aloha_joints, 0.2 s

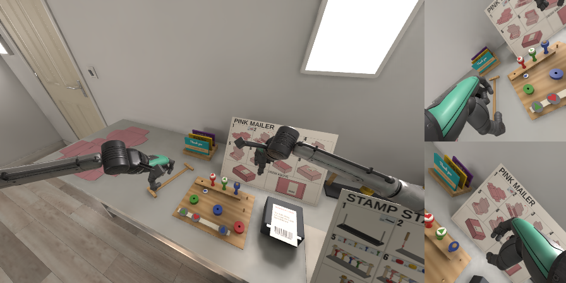R joints 71 41 -72 108 40 -81 66, 532 -100 170, 1 0 -100, 100 -3 1, 33, tips 15 23 124, 24 71 126, 7 71 125, -10 40 66, -21 39 59. L joints 88 81 -98 129 53 -52 48, 437 240 152, 1 1 -100, -97 23 0, 28, tips 16 -17 106, 16 -77 108, 7 -43 74, -10 -40 66, -21 -39 60. Torso joints 299. Base. Head 9 31. Camera 120 13 571, 80 13 -58, 15 -99 -1
[1.537, 1.405, -1.705, 2.258, 0.924, -0.913, 0.842, 0.29, 0.016, -0.017, 0.106, 0.016, -0.077, 0.108, 0.007, -0.043, 0.074, -0.010, -0.040, 0.066, -0.021, -0.039, 0.060, 1.230, 0.713, -1.263, 1.884, 0.690, -1.410, 1.144, 0.35, 0.015, 0.023, 0.124, 0.024, 0.071, 0.126, 0.007, 0.071, 0.125, -0.010, 0.040, 0.066, -0.021, 0.039, 0.059, 0.299, 0.000, 0.000, 0.000, 0.150, 0.550]

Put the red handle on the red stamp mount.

[1.537, 1.406, -1.705, 2.259, 0.923, -0.913, 0.843, 0.29, 0.016, -0.017, 0.106, 0.016, -0.077, 0.108, 0.007, -0.043, 0.074, -0.010, -0.040, 0.066, -0.021, -0.039, 0.059, 1.242, 0.590, -1.284, 1.803, 0.704, -1.357, 1.049, 0.35, 0.015, 0.023, 0.124, 0.024, 0.071, 0.126, 0.007, 0.071, 0.125, -0.010, 0.040, 0.066, -0.022, 0.039, 0.059, 0.299, 0.000, 0.000, 0.000, 0.148, 0.550]
